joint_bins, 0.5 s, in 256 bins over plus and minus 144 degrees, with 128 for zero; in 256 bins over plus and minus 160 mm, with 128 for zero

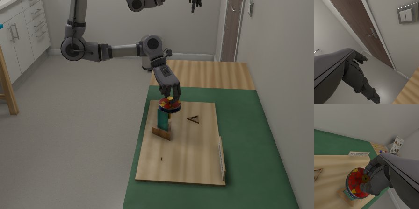R joints -20 8 112 -25 -75 65, 328 -391 200, -1 0 -100, 53 -85 -1, 29, tips 15 25 124, 22 69 125, 5 68 124, -12 43 56, -28 40 51. L joints 26 8 83 -25 -85 57, 584 423 336, 7 2 -100, -48 -87 -5, 96, tips 15 12 123, 26 -105 124, 5 -106 125, -16 -106 122, -40 -102 103. Torso joints 711. Base. Camera 177 -1472 862, 8 84 -54, 100 -9 0

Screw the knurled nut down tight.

118 150 132 165 152 88 80 128 128 128 128 129 128 128 129 129 128 126 136 128 127 135 128 128 128 128 128 128 255 128 128 128 128 128 128 128 128 128 128 128 128 128 128 128 128 128 128 128
